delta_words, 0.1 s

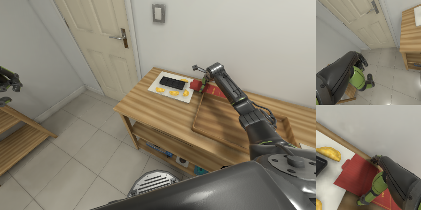R 320 494 593, -4 100 4, 47 -2 88, 96, tips 15 -24 116, 21 117 116, 4 118 118, -13 119 114, -28 113 96. L -412 218 213, -1 100 0, 24 1 -97, 15, tips 17 -26 107, 18 -68 108, 6 -43 74, -10 -40 66, -22 -39 60. Base. Head -14 50. Camera 509, 0 77 64, 100 0 0

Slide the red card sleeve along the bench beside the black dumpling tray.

R down 5t500500500i500501500m500500500r500500500l499502498 L right 0 close 1t500500500i500500500m500500500r500500500l500500500 B500500500 E501500
